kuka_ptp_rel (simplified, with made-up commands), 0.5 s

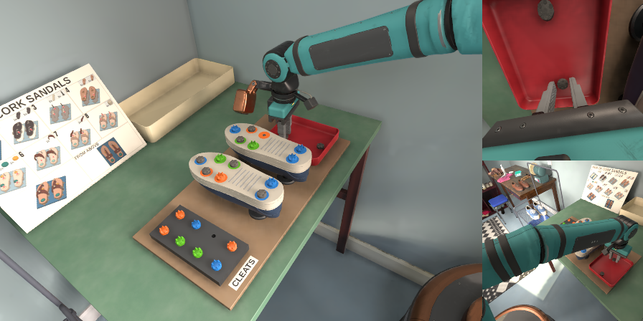R joints -5 15 99 0 66 -14, 777 59 34, 0 0 -100, -32 95 0, 27. Camera 280 603 610, 59 -44 -67, -67 -74 -10

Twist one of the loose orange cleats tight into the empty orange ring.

PTP_REL {A1 -0.14, A2 -0.81, A3 -1.77, A4 -0.02, A5 2.65, A6 -1.10}
